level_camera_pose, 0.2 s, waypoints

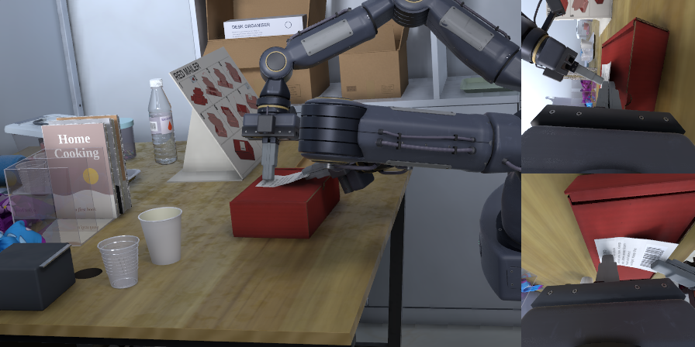R -30 460 1679, -16 91 -39, 94 3 -33, 0. L 53 454 1645, -74 32 59, 32 94 -11, 0. Base. Camera 1296, -3 26 96, 100 10 0
R492615670484591461594503467000 L513614661426532559532594489000 B500500500

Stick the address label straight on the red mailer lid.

R492616670484591461594503467000 L513613661426533559532594488010
